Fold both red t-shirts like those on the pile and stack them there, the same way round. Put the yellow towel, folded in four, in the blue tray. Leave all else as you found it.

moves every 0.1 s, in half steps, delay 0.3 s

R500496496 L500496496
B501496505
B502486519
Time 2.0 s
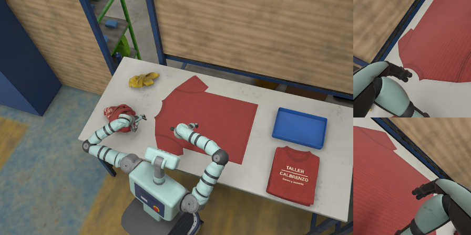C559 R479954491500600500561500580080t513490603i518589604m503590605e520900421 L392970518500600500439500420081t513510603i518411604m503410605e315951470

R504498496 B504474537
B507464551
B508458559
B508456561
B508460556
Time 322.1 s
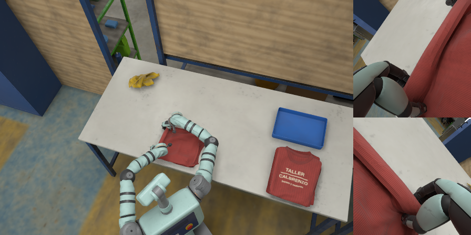C559 R435999524507600498406507534009t512531602i518551604m504555604e511963473 L417999479506600496579492439022t511480605i518445606m504446606e386936411

R506506498 L506506496t502486497i499511497m500505498
R506506498 L506506494t503480494i499515495m500507497e498516502
R506506498 Li499513495e498518504
hold
hold
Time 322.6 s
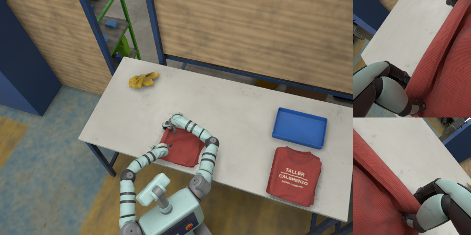C559 R436999523506600498406507534008t512532602i518551604m503554604e512963473 L418999478506600496579492439014t511477605i518450606m504450606e387936411

Li499511496
Lm500506498
hold
Li500512495
Lt503485495
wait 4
Lm501506497
L502506498e496522502
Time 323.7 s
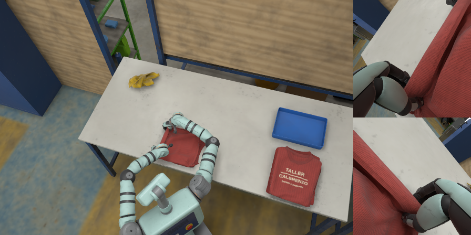C559 R436999523506600498406507534008t513532602i518551604m503554604e512963472 L418999478506600496579493439007t512472604i519453605m503452605e386937411

Le488540503
Le486550503
R504498498500500500500 L502500498502500502500e490546501
R506474498504500508500 L504474496506500508500e500512500
R508446496505500514500 L508446494509500513500i498511496
R512426493507500516500t501509497 L513428491513500515500
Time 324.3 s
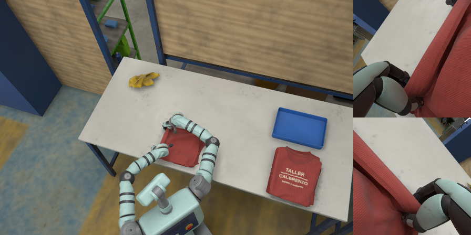C559 R436999523506600498406507534008t513532602i518551604m503554604e513962472 L418999478506600496579493439006t512471604i519453605m504452605e383945412

R511418489507500516500 L513420487513500515500
R511416489505500516500 L513416487511500515500e516464497
R510424493505500516500i499491497m500497499 L513424489509500513500i499511495e516486501
R506456496 L508456494506500508500e512500501
L502486498
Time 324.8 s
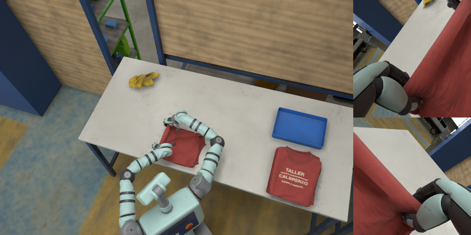C559 R439985522491600504407491534007t513532602i518550604m503553604e521956470 L421986477493600506578510439005t512471603i518454605m504452605e386935411

Rt502510497
hold
hold
Ri500491497m500497499
L500498494
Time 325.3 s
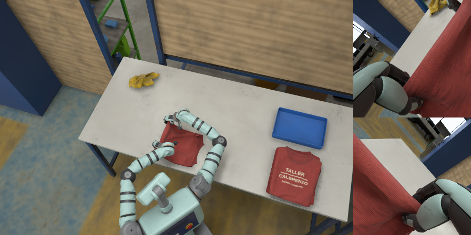C559 R440980522487599505407487534006t512532603i517550604m503553604e523954469 L422980477489599508578514439005t512471603i519454605m504452605e387934411

L498498494
Rt502511496
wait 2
Ri499490497
hold
R496482498502500502500m500496499 L498482498502500500500
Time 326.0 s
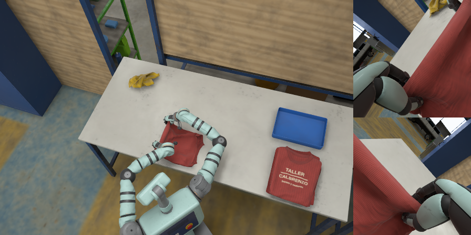C559 R440980522487599505407487534006t513532603i518550605m503552604e523954469 L422980476489599508578514439005t512471603i519454605m504452605e387934411

R492456502502500504500 L494458498504500502500e500492500
R486428503504500508500 L486430499506500506500e496488498
R478408503503500510500 L480408501506500508500e500484498
R474402504503500510500i499490496 L478402503507500510500e500478494
R474408504505500510500 L474410502507500510500e500482496
R474418504505502512500t502512496 L472420504508500508500e496480494
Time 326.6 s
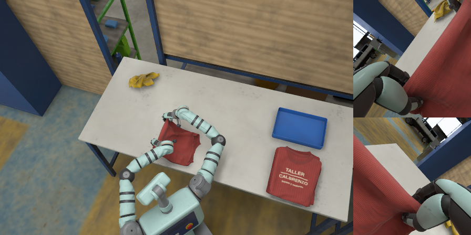C559 R437969524483598506408482534006t513532603i518550605m503552605e521952470 L420969477486598511577518439005t512471603i519454605m504452605e386931410

R472428504505504512500 L470428504508500508500e493472490
R472434504505504510500 L468432504507502510500e493462488
R472436504505504510500 L466438504507502510500e493458484
R472438502505504510500m501496499 L464440504510502509500e489466485
R472446500505506510500 L464446502510504509500e482484491
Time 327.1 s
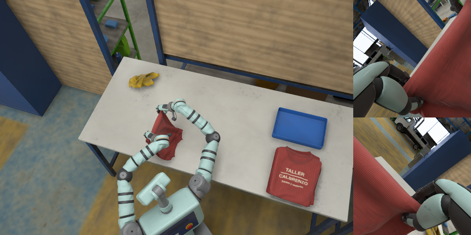C559 R429947526473596510411471534006t512532603i518549605m503552605e513945473 L412947480478596517575528441005t512471603i519454605m504452605e385923408

R470452500503506510500 L462450504508504508500e482494495
R472452500505506510500i499489496 L460454504508502508500
R472456496505506510500 L460460500508502508500
R472458492506508508500 L460460498506504506500
R473460490504510506500m500495498 L460460498504504504500
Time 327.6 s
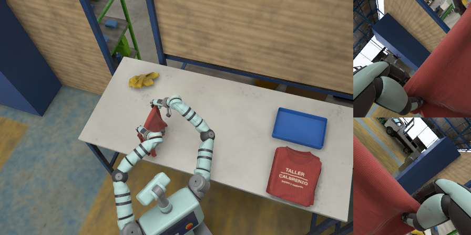C559 R421932528465592515415462537006t512532603i518549605m504552605e505940475 L402932482470592525571539441005t512471603i519454605m504452605e381915404

R471462490504510506500 L458462496506504504500
R471462490506510506500 L456462495506506506500e468508494
R471464488506510506500 L456464495506506506500
R471466486504510506500 L454466493506504504500
R471466484504510506500 L454468491506504504500
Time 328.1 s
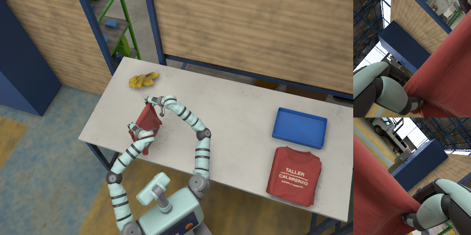C559 R413922527460589522422455542006t512532603i518549605m504552605e499936475 L390922483466589531566545440005t512471603i519454605m504452605e374913401

R469468482504510506500 L454470491506504506500
R469472482504510506500 L454472493506504506500
R471474484506510506500 L456474493506504504500
R471478484506510506500e482486497 L456478493504504504500
R471480482504510506500e480486497 L456482493504506504500
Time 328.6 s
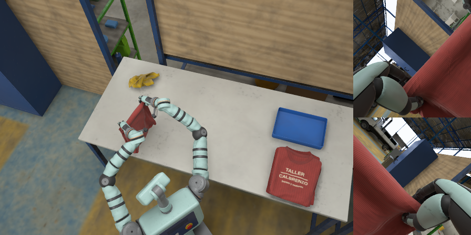C559 R404913523458586529429448548006t512532603i518549605m504552605e492931475 L376913483463585537561552440005t512471604i519454605m504452605e363913397

R473484482504510504500 L456484491506506504500
R473486482504510504500 L456486493506506504500
R471486482504512504500 L458486496504506502500
R471486480504512502500 L460488494504506502500
R473486480504512502500 L458488492504506502500
